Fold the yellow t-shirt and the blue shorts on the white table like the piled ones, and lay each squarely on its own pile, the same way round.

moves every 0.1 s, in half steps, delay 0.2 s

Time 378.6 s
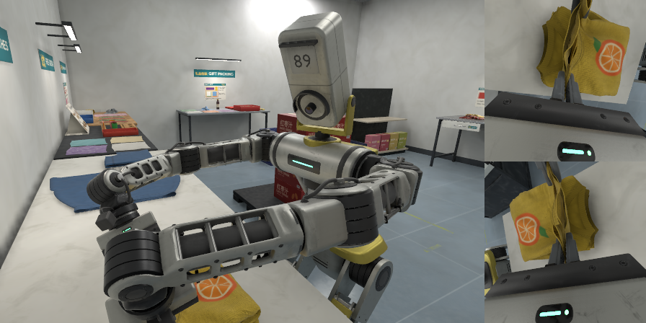C516 R457601369549580465416532456006e457561455 L470601344499587548586476545005e538550345

R491512496500500500500 L493512495
R490512494 L491512496499500503500
R490510494 L491510496499500503500
R493508495 L493508495498500501500
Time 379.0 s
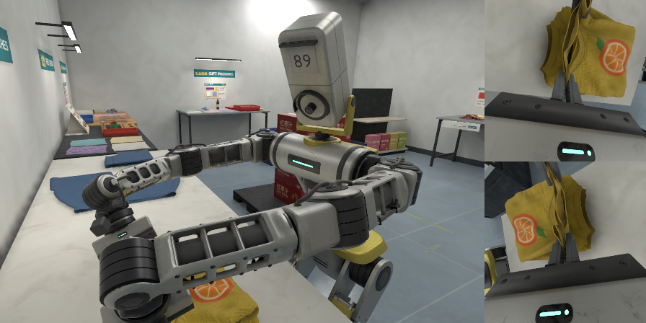C516 R456604368550579465417533456006e459562452 L468604343497588548586478546005e535552346

hold
hold
hold
hold
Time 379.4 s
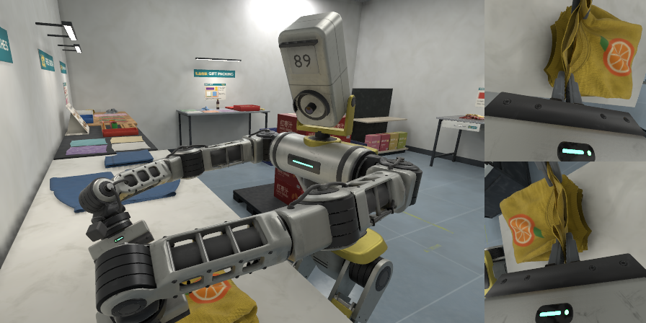C516 R454605367550579465417533456006e460562450 L467605343496588548586479546005e533553348

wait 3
R497500499499500503524 L500500500499500503525
L499498498
R496498497497500504500 L496496497499500503500
R496498497497500504500 L495498498497500504500
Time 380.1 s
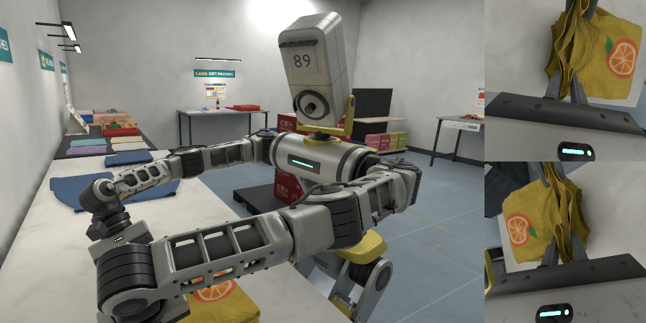C516 R454605367549580465416532456030e460562450 L467605342495588547587480546030e534553347

R494498497497500504500 L495500498496500505500
R493498495497500506500 L493498495497500506500
R489500492494500510500 L487498493496500509500
R483500491493500513500 L482500492493500513500
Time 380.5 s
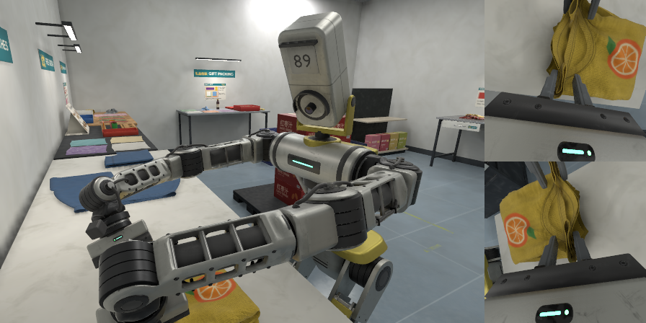C516 R453605366547580463416530455030e460562451 L466605342493589546587483546030e535552346

R478500489493500513500 L478500489492500514500
R475500489493500513500 L476500486493500513500
R477500488493500513500 L476500486493500513500
R477500488493500513500 L475500489493500513500
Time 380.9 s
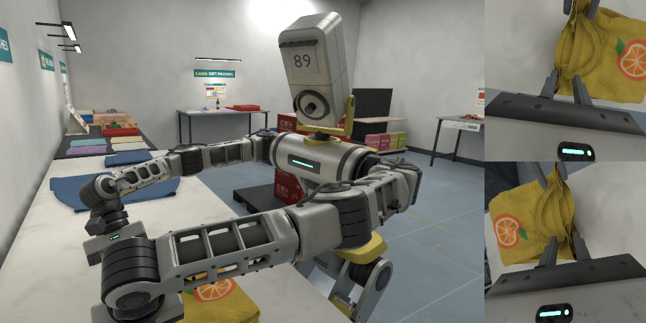C516 R449605364540582459413519454030e460561451 L462605340485590541588494547030e536552345

R477500488493500513500 L475498489493500513500
R475498489492500511500 L475498489493500513500
R477496488494500510500 L480498488493500513500
R482494489494500510500 L483496491493500513500
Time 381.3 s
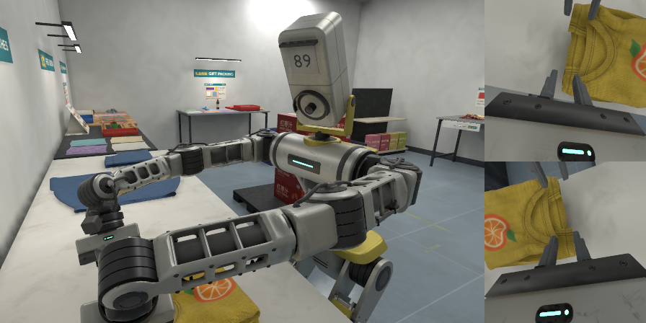C516 R444605362533584456412510453030e460560450 L457605338477590538588503547030e535552347

R490494494494500510500 L490492494494500510500
R495490498496502509500 L495490498495500507500
R500482500497502506500 L500482500e512478493
R503474501497500506500 L503476501499500503500
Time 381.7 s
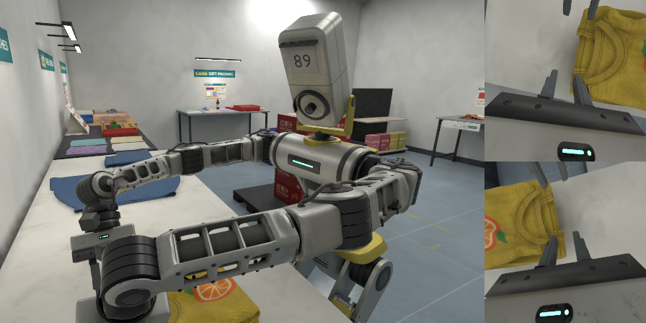C516 R440604360526584452412500453030e460559450 L453603336469589533588513546030e537552345

R504466503497500506500 L501464502499500503500
R504458503496500505500 L504460503499500503500
R506454503496500505500 L508452502499500503500
R507454505498500505500 L509452504
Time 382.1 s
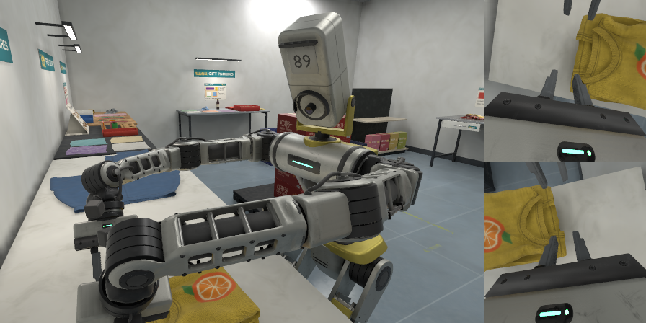C516 R441597360521584450412494454030e458557453 L453597336467589532587516546030e539547344

R506470503 L506470503498500501500
R503490501
hold
hold
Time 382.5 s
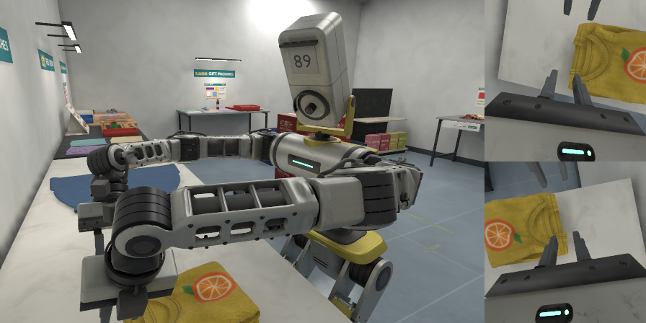C516 R442590361519584449412491454030e457552456 L455590337466589531587518546030e542542342

R505488518504500503530 L512490500498498497530
R512478537508502507500e485472534 L524480502495496491500
R516470553514502508500e485460543 L536472503493494488500
R517468559517502509500 L540474502492494486500
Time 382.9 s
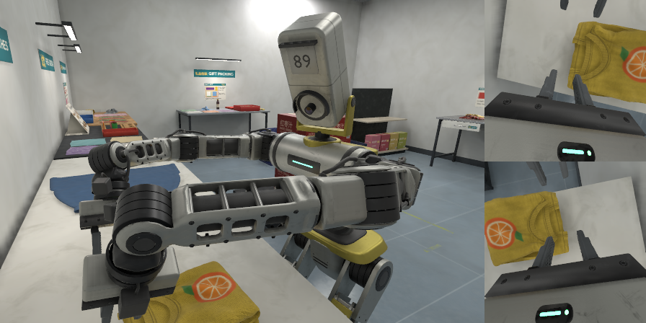C516 R443588363518585450412491454058e456552457 L457588336467590530587516547048e543541342

R518466565519504513500 L543474503489494485500
R519464574521504513500 L549476505488494484500
R521466582521502513500 L553482509490492483500
R521470587521500513500 L556490510492494486500
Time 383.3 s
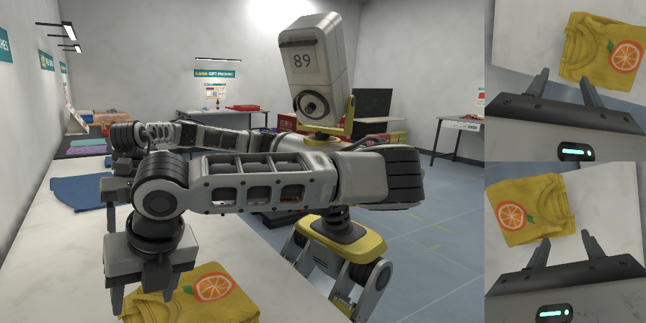C516 R447581376509592461411489455060e453543467 L465583337475594522586511550060e549534340

R520472592521500513500 L560494512491496489500
R522472596521498513500 L564496512492496491500
R522474600521496513500 L566496516492496491500
R521476603521494513500 L567498517492496491500
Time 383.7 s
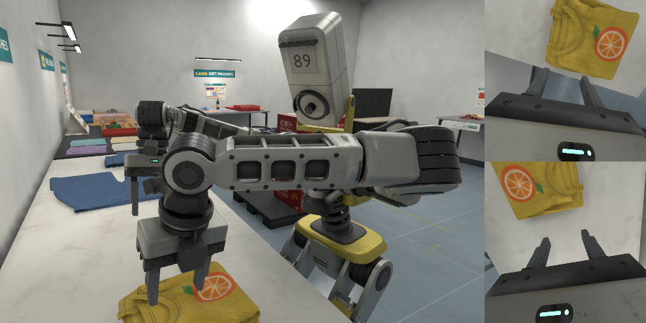C516 R451574396499597475412487454060e453535479 L478581340484598514585506553060e557528338

R520476604521496513500 L567498517493498492500e551478497
R519476602521496513500e511476560 L565498518495498491500
R518480600521496513500 L565498518495498491500
R516484597519496513500 L564498519493498492500
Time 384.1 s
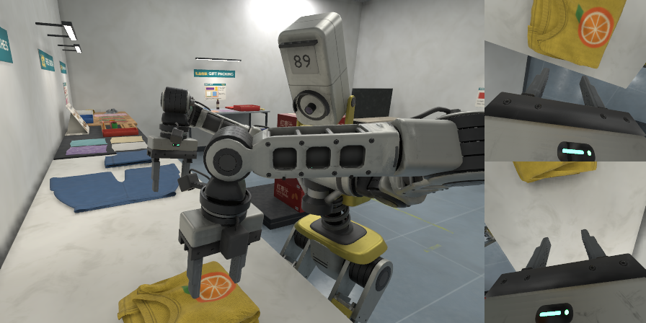C516 R455570415490599488415485450060e453530492 L491580343489599509584505554060e569523336

R514488593518496511500 L559498519493496492500
R513488589518496511500e517488555 L556498519495496491500
R511492581517496509500e526476554 L554500518495498491500
R511494572515498510500e529474552 L548500516496498493500
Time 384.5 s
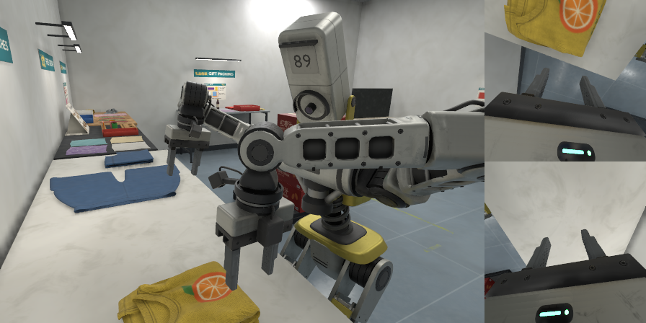C516 R459566438480598502418484445060e456527505 L506580347495600504582502557060e579521335

R508496562512498509500e528480546 L541500516497498495500
R507498553510498506500e523488537 L533500514497498495500
R504500532e513494523 L520500507
R500500512503500501500
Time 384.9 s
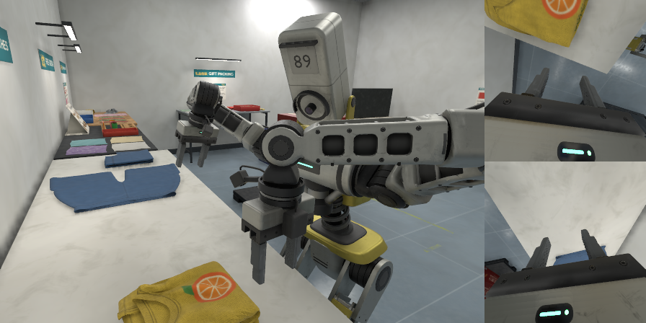C516 R461565453472596511420484442060e462523516 L516580351499600501582500558060e586520335

hold
hold
hold
B494500500
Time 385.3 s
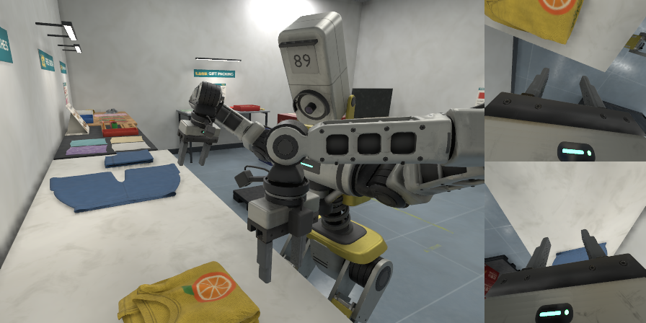C516 R462565456472595513421484441060e463522519 L517580351500600500581500558060e588520335

B483500500
B470500500
B459500500
B450500500
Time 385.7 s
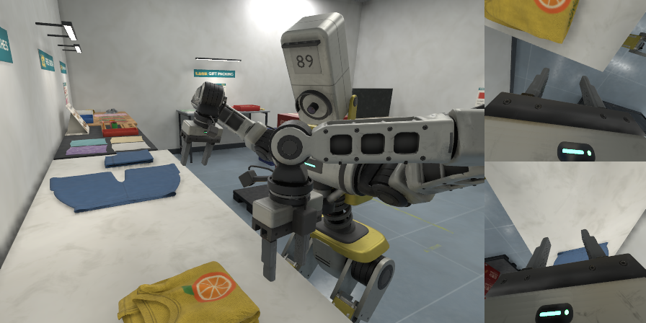C516 R464565457472595513421485441060e466522521 L519580352501600500581499558060e590520337

B443500501
B437500501
B435500500
B435500500
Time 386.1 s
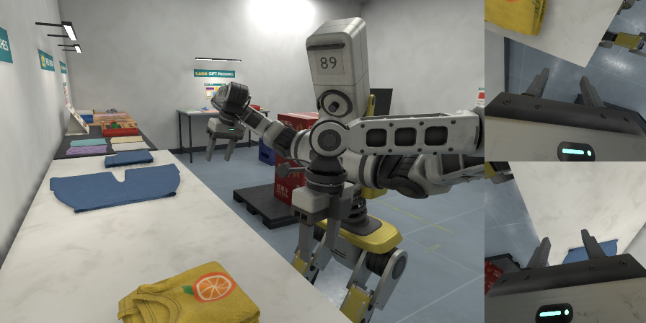C516 R481565469472595513421485441060e482522532 L536580365500600500581499558060e607520349

B438500500
B442500500
B449500500
B458500501
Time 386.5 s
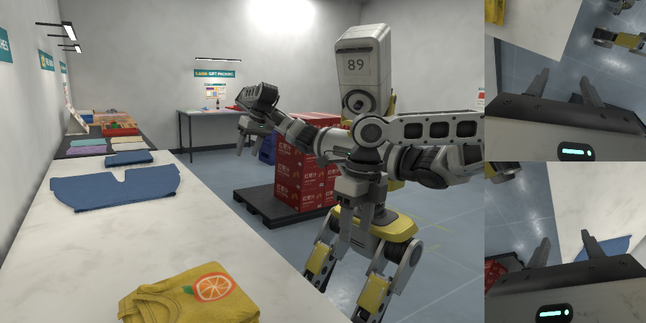C516 R506565487472595513421484441060e505522549 L562580383500600500581500558060e630520365

B469500501
B480500500
hold
B499500497
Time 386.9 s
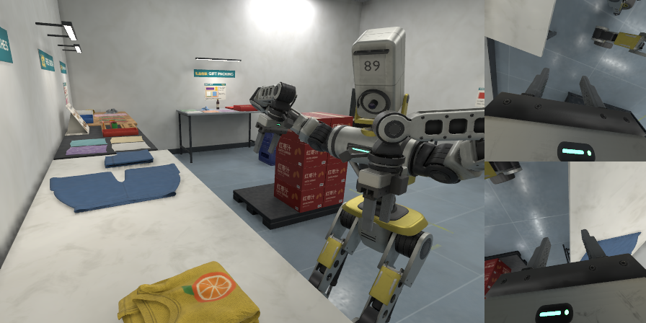C516 R520565497472595512421484441060e521522559 L576579392500600500581500558060e645520376

B501500491
B501500484
B500500478
L498500501 B499500472
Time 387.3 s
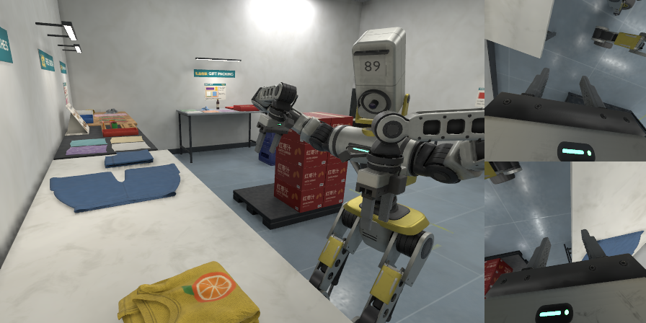C516 R521565499472595513420484442060e523522562 L575580394500600500582500557060e646520377

B499500466
B500500460
B500500455
B500500449
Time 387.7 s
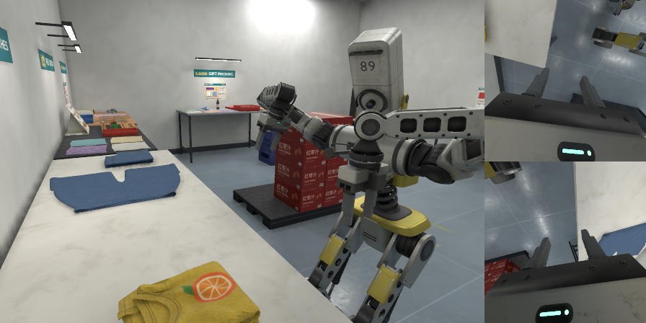C516 R521565507473595515416484449060e529522570 L567580398500600500586500550060e636520376

R501500502 B500500444
L498500501 B500500439
B500500435
B500500431
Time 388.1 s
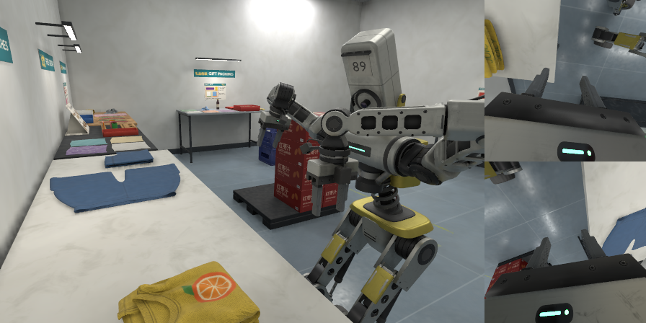C516 R525565525476595520408484464060e541522583 L551580409500600500594500535060e618520375

B500500427
B500500424
R501500502 B500500421
B500500419
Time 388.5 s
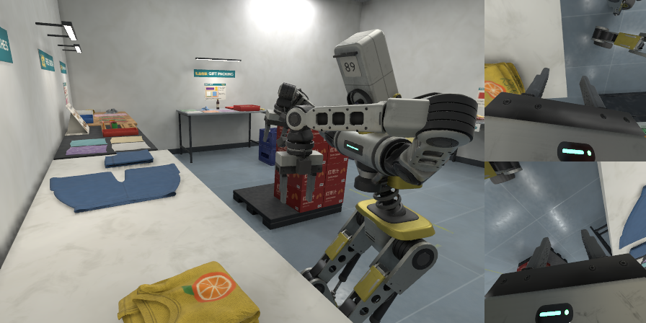C516 R534565545481595524403484484060e561522598 L535580426500600500599500514060e593520379

L501500502500502500500 B500500417
B500500416
B500500415
B500500414
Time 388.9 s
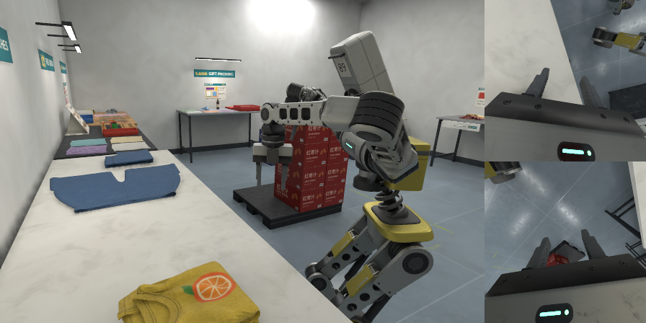C516 R547565563486595528401484505060e588522611 L523580447501600500600499492060e566520390

B500500414
B500500415
L500500500501500502500 B500500417
B500500418
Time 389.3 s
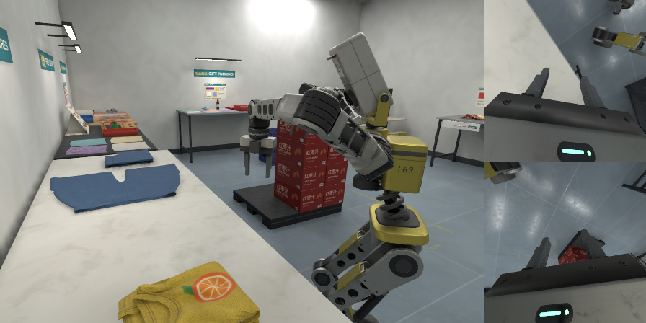C516 R570565582495595530407484533060e619522616 L513580478501600500593499464060e542520409

B500500420
B500500422
B500500425
B500500428
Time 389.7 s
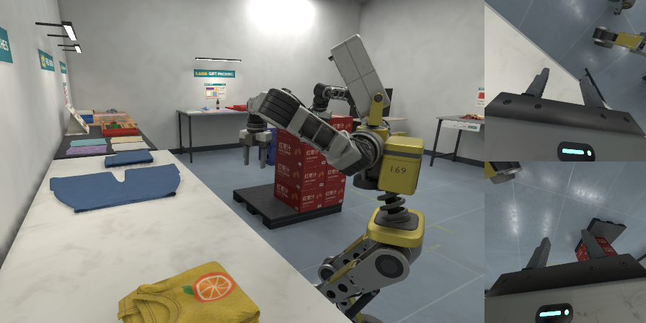C516 R590565592501595531416484553060e649522613 L512580502500600500583500444060e523520431

L499500498 B500500432
B500500437
B500500441
B500500446
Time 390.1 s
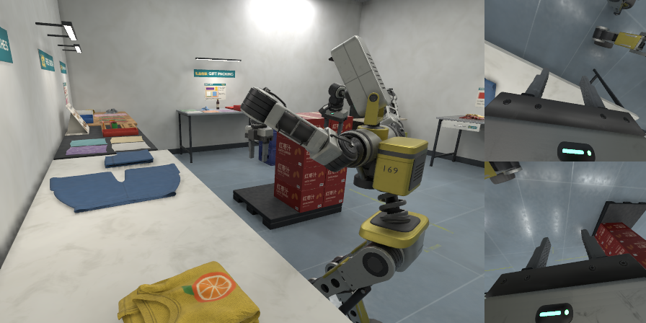C516 R614565597509595530431484571060e675522605 L518580529500600500567500426060e512520455

B500500451
R498500501 B500500457
B500500462
B500500468
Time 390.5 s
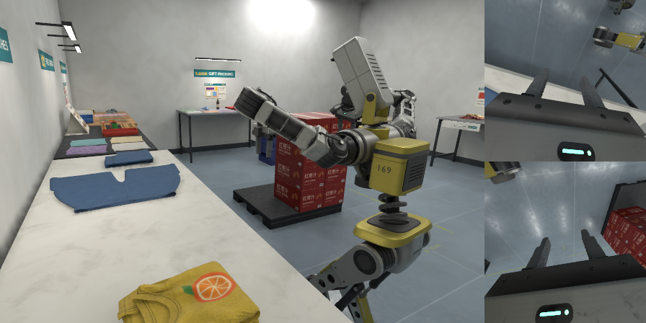C516 R629565598513595528442484580060e692522595 L524580544500600500556500417060e507520474

R499500498 B500500475
L499500498 B500500481
L499500498500498500500 B500500487
R498500501 L499500498 B500500493
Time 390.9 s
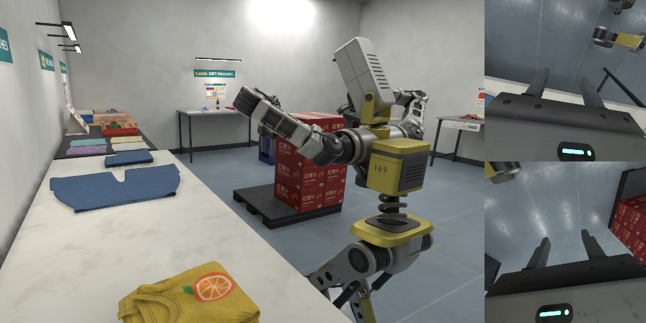C516 R640565597516595526451484586060e702522588 L529580554500600500547500412060e505520485

B502500498
B508500500
B517500500
B526500500
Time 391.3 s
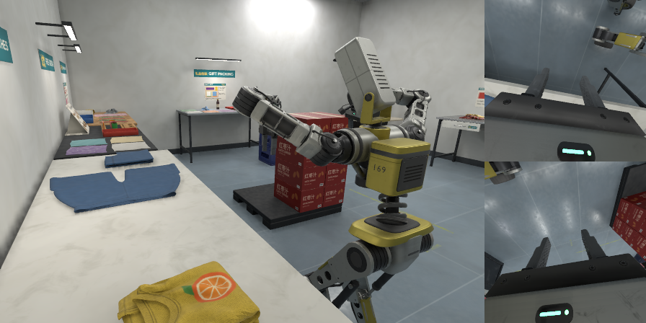C516 R641565597516595526453484587060e704522586 L530580556500600500546500411060e505520488

B534500500
B541500500
B548500500
B553500500
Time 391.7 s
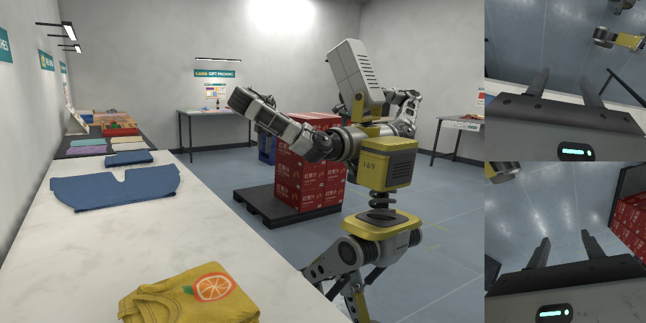C516 R636565607516595526453484587060e699522595 L525580566500600500546500411060e500520497

B559500499
B563500499
B567500499
B569500500
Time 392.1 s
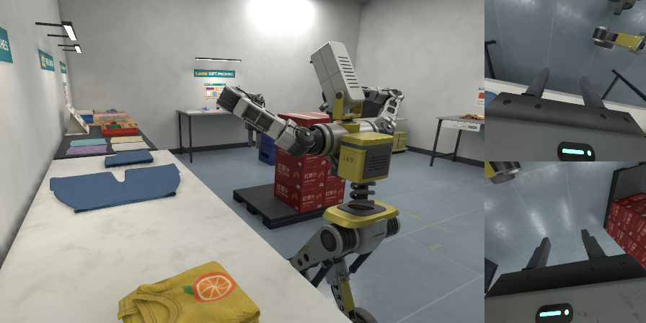C516 R626565625516595526453484587060e689522615 L515580585500600500546500411060e490520517

B570500500
B571500500
B570500499
B569500499
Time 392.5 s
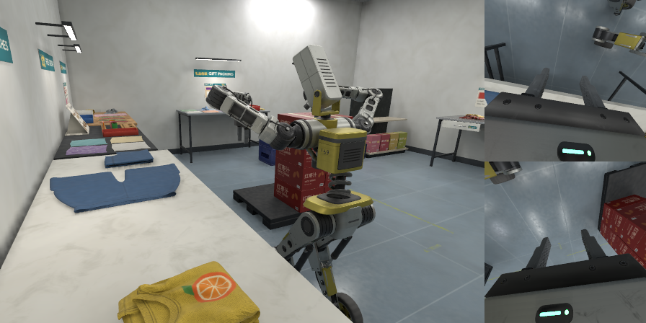C516 R611565655516595526453484587060e675522641 L500580615500600500546500411060e476520544

B566500499
B563500500
B558500500
B552500500
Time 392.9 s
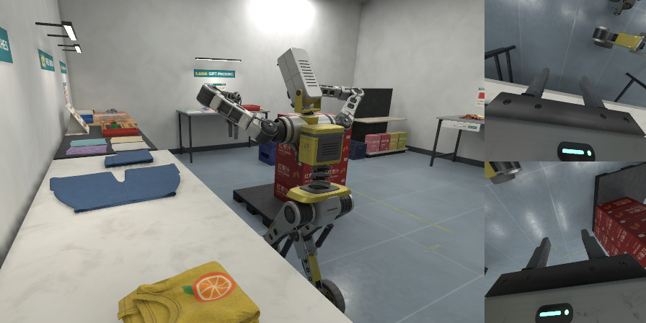C516 R598565682517595526453484587060e662522668 L486580641500600500546500411060e462520571

B546500500
B540500500
B533500499
B524500499
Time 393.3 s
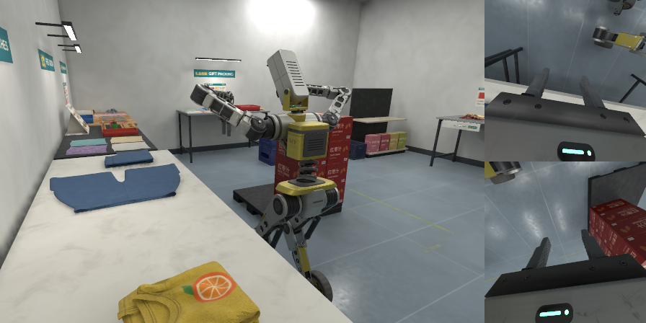C516 R588565701517595526453484587060e651522688 L476580661500600500546500411060e452520591

B516500500
B508500500
B503500502
B502500507
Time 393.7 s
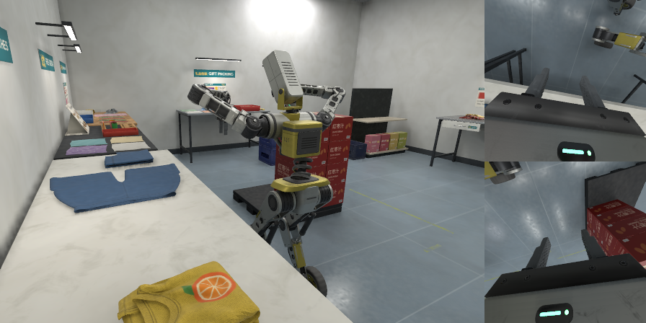C516 R583565710517595526453484587060e646522698 L472580669500600500546500411060e447520602

B506500515
B510500522
B513500529
B516500535
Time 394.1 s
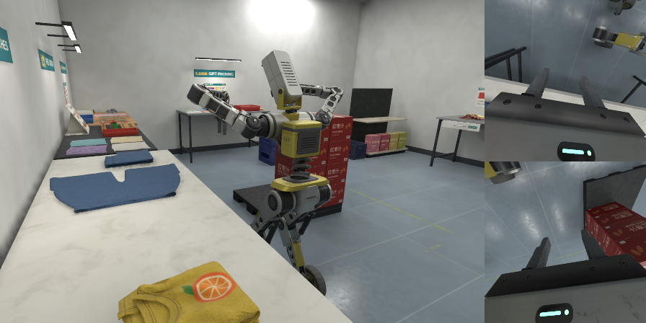C516 R580565711516595527451484585060e643522702 L470580668500600500548500412060e446520600

L499500498 B519501541
R498500501 B521501547
B523501553
B526501559
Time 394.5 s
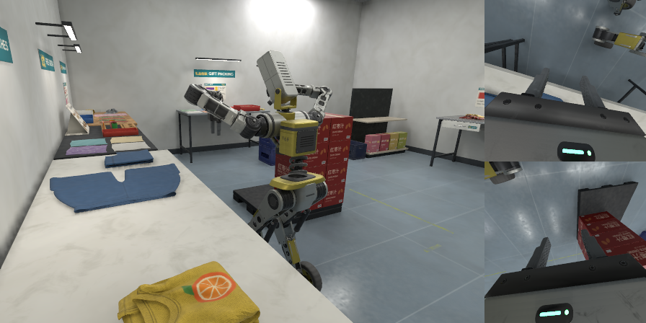C516 R564565719513595528441484580060e630522715 L460580663500600500558500418060e444520594

R498500501 B528502563
B530502568
L499500498 B532502572
R499500498 B533502575
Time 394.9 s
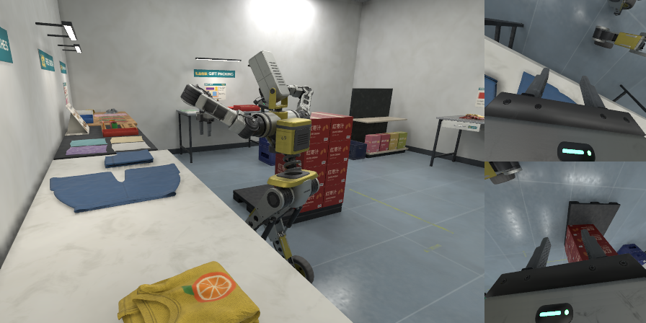C516 R538565726508595530428484568060e605522733 L445580653500600500571500430060e442520582

B534502578
B536503581
B537503583
B537503584
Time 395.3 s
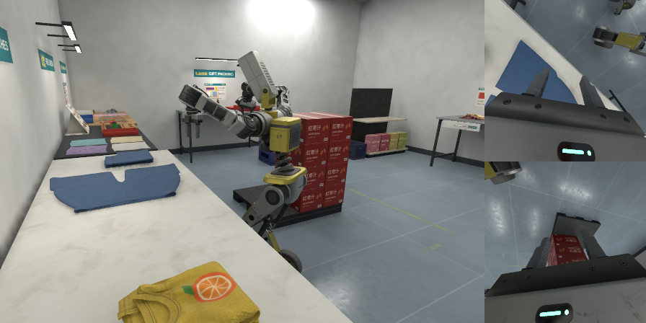C516 R508565729501595531416484552060e567522751 L432580638500600500584500446060e443520567

B537503585
B537503585
B537503585
B537503584
